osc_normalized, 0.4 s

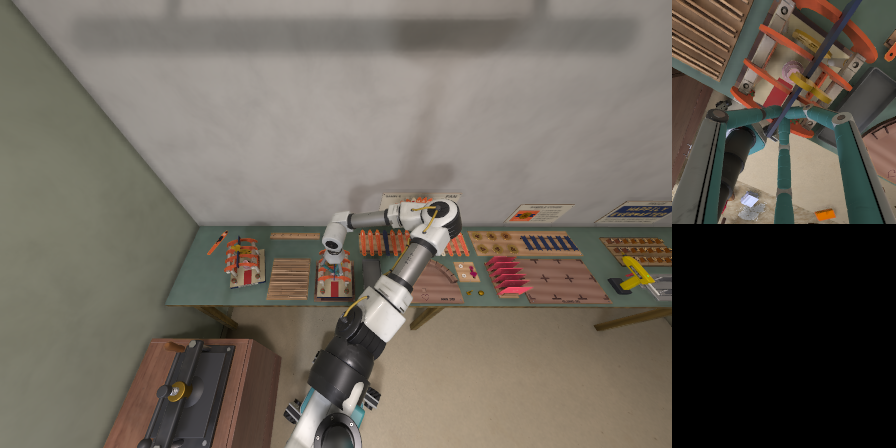R 250 -455 183, 0 0 -100, -85 -53 0, 0, tips 0 -8 199, 3 3 199, -5 3 198. Base. Head -59 53. Camera 15 -72 1154, 31 -51 -80, -86 -51 0

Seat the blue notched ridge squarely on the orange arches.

[-0.006, 0.013, -0.010, 0.000, 0.000, 0.000, 0.58, 0.000, 0.000, 0.000, 0.011, -0.003, -0.001, 0.000, 0.000, 0.000, 0.000, 0.000, 0.000, 0.000, 0.000]
